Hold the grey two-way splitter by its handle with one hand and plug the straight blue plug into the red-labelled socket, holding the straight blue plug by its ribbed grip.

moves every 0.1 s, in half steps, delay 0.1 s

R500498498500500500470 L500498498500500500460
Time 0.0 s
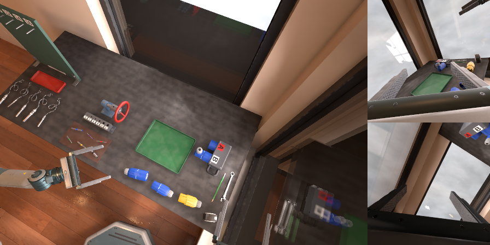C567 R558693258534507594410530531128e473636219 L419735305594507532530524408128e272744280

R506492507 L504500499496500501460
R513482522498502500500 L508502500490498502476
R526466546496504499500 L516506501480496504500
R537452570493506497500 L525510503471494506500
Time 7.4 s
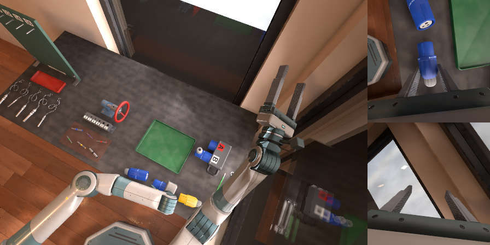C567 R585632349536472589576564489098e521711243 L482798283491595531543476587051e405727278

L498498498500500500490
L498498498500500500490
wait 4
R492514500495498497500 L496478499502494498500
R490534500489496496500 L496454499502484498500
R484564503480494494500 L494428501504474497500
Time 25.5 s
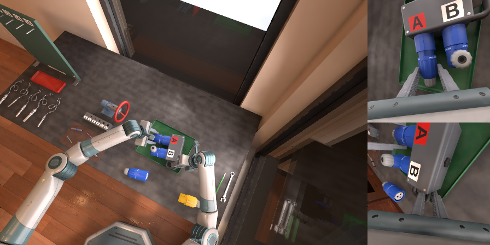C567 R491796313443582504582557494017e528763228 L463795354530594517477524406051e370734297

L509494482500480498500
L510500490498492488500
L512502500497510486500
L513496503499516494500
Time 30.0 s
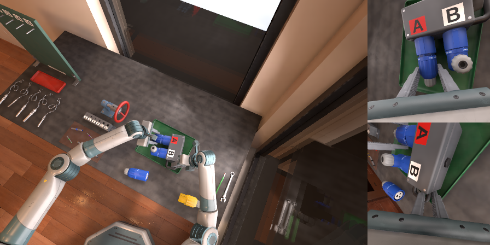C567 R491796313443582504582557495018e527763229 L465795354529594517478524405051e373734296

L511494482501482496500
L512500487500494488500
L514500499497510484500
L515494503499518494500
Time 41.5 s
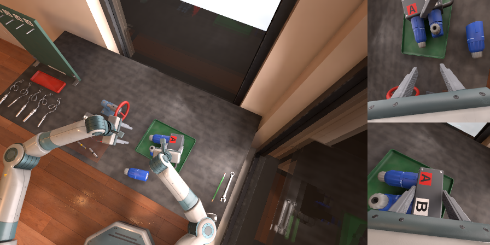C567 R492784338521582553597488480077e524756235 L431766347526595518479524405066e336718303

R580430484502514502500e529466482
R610458480502520502500e538480466
R632482475502524502500e542492455
R636492476502524502500e540492455
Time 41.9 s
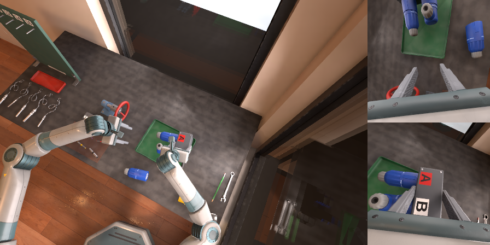C567 R506775336525582552595488472077e528750233 L431766347526595518479524405066e336718303

R638494474502524500500e536492458
R638492474502524500500e533490461
R636492474502526500500e528488466
R634494475502524502500
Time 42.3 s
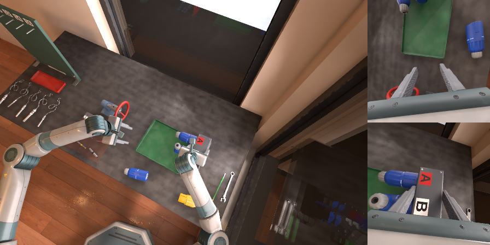C567 R530775332532582548590488459077e535749226 L431766347526595518479524405066e336718303

R628502476502524502500
R616512477502520502500
R580532484502514500500
R543546489502508500500
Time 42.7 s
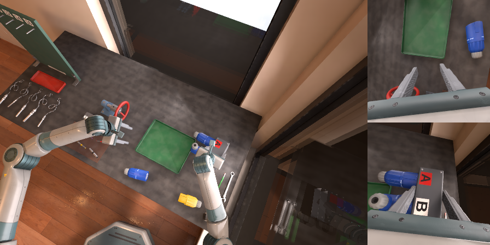C567 R552777329538582543584489447077e539747220 L431766347526595518479524405066e336718303

R513552495
R499544496
R495526497
hold
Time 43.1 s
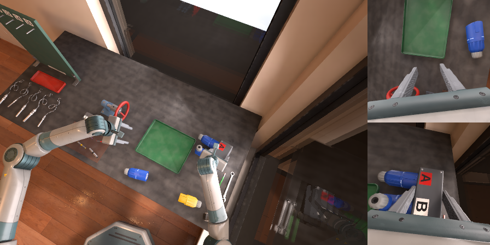C567 R556787328540581542583488445077e540751218 L431766347526595518479524405066e336718303

hold
hold
R496496499500500502521
hold
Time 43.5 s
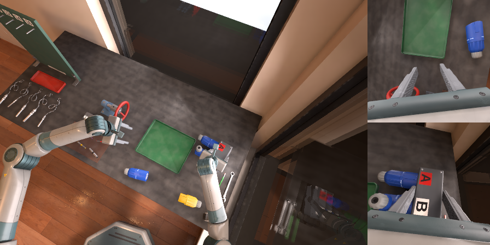C567 R556788328540582542583488445077e540752217 L431766347526595518479524405066e336718303

hold
hold
R498500498
R497482496
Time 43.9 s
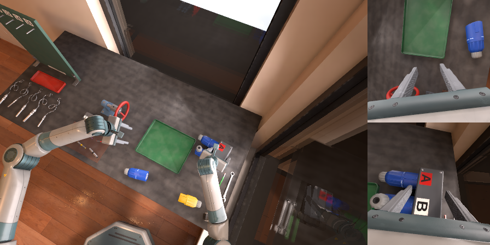C567 R556788328539582542583489445098e539752217 L431766347526595518479524405066e336718303

R495462495
R492434491
R488416490e503460514
R477400497e498452523
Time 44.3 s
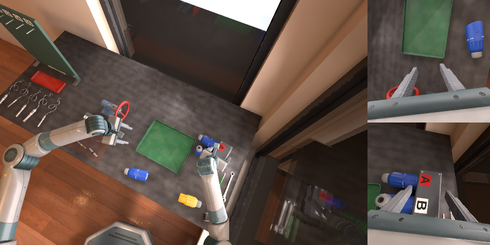C567 R555781328539582543583489445098e540750218 L431766347526595518479524405066e336718303

R464396501
R453398508
R451408510
R459428508
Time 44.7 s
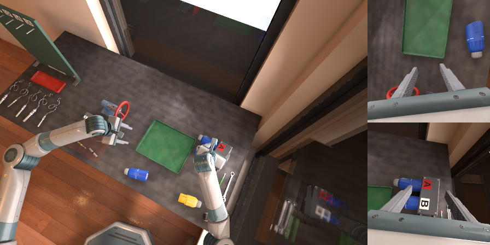C567 R549764328539582543583489445098e539742222 L431766347526595518479524405066e336718303

R469448506
R482468502
hold
hold
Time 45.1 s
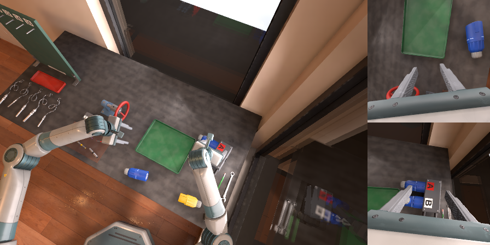C567 R545756329539582542583489445098e537738226 L431766347526595518479524405066e336718303

hold
hold
hold
hold
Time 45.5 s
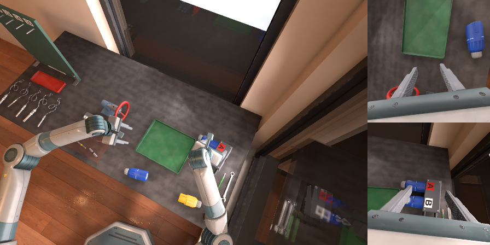C567 R545756329539582542583489445098e537738226 L431766347526595518479524405066e336718303

hold
hold
hold
hold
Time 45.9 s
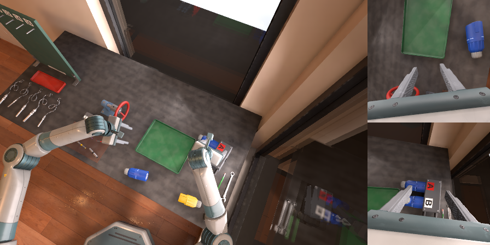C567 R545756329539582542583489445098e537738226 L431766347526595518479524405066e336718303

done
